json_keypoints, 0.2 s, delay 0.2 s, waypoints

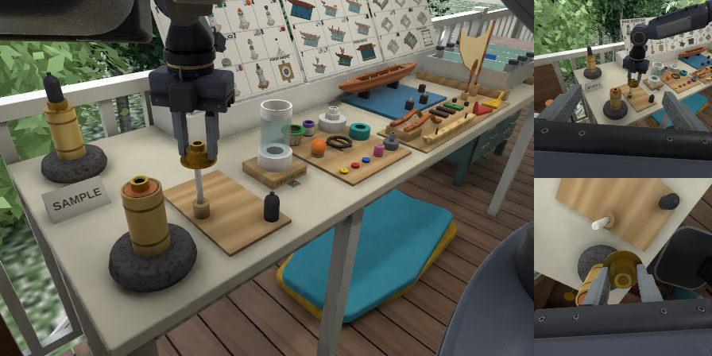R 575 -123 188, 0 0 -100, -93 -38 0, 36. L 352 180 444, 69 -67 -27, -71 -71 -4, 110. Camera 198 246 456, 47 -71 -53, -83 -56 2
{"right": {"points": [574.3, -123.1, 307.6, 600.8, -112.4, 187.7, 548.6, -133.6, 187.5]}, "left": {"points": [269.9, 261.3, 476.4, 306.3, 134.6, 441.2, 398.3, 226.2, 446.4]}}

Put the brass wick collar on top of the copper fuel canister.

{"right": {"points": [589.5, -84.0, 336.9, 593.7, -74.8, 217.0, 585.1, -92.8, 216.9]}, "left": {"points": [270.2, 261.3, 475.9, 306.6, 134.6, 440.7, 398.6, 226.2, 446.0]}}
